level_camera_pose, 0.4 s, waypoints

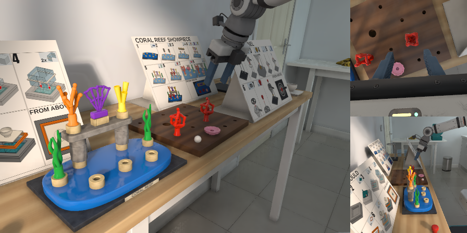R 128 148 741, -22 92 32, 83 0 56, 55. Base. Camera 1161, 1 34 94, 100 -4 0
R532537435478592532583500556055 B500500500

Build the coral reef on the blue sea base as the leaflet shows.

R531548440478592532582500557055
